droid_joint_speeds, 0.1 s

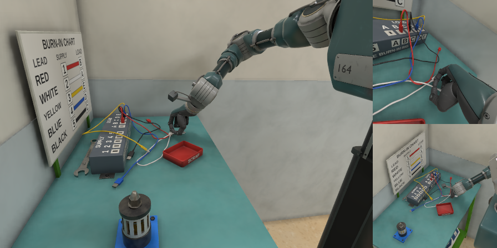R joints 41 75 -77 120 24 -82 134, 418 -366 838, 17 6 -98, 33 -95 0, 0, tips 19 39 106, 21 52 108, 6 45 63, -10 43 56, -22 42 51. Torso joints 740. Base. Camera 516 367 1194, -17 -91 -39, -98 17 4

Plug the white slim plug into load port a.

[0.05, -0.09, -0.13, 0.07, 0.19, -0.47, 0.61, 1.00, 0.000, -0.021, 0.011, -0.001, 0.015, 0.011, 0.000, 0.000, 0.000, 0.000, 0.000, 0.000, 0.000, 0.000, 0.000, 0.000, 0.000, 0.000, 0.00]
